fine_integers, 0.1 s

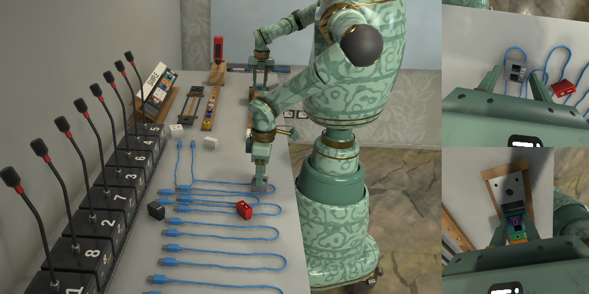R 346 -229 867, 1 0 -100, -99 -15 -1, 33. L 238 499 847, 0 0 -100, -2 100 0, 63. Base. Camera 131 1512 1474, 19 -86 -47, -97 -22 1
34617,-22875,86690,-23802,20411,-84,3274,23806,49874,84706,349,-31412,-35,6274,0,0,0

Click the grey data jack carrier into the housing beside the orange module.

34824,-22733,88655,-23784,20414,-93,3274,23788,49793,83969,348,-31421,-30,6274,3,-8,-2
